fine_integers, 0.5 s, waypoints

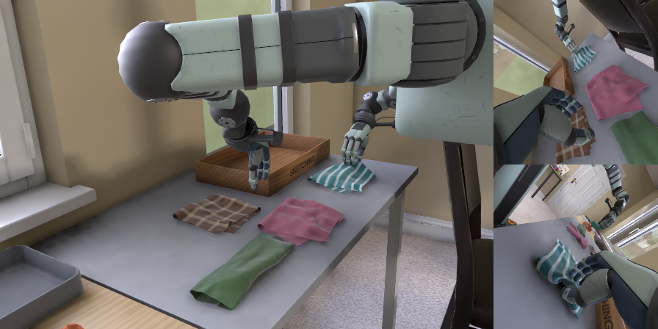R 391 -431 778, 2 27 -96, 1 96 27, 23, tips 12 22 104, 18 57 105, 3 57 105, -11 57 102. L 411 42 882, 1 -4 -100, -26 96 -4, 40, tips 12 -13 104, 18 -66 105, 3 -65 106, -10 -66 102. Base. Camera -79 778 1223, 54 -77 -33, -82 -56 -4
39086,-43121,77808,229,30964,4268,2262,1242,2169,10427,1763,5709,10499,316,5673,10506,-1072,5720,10236,41147,4235,88170,-4150,31124,-669,3988,1215,-1307,10449,1758,-6569,10515,340,-6540,10555,-1040,-6621,10222,0,0,0

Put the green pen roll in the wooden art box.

39093,-44351,80278,631,31159,2614,3127,1231,1632,10426,1766,6171,10500,314,6128,10507,-1074,6147,10240,41139,4254,88174,-4150,31123,-673,3994,1224,-1291,10450,1754,-6575,10512,343,-6546,10551,-1037,-6656,10221,0,3,-4
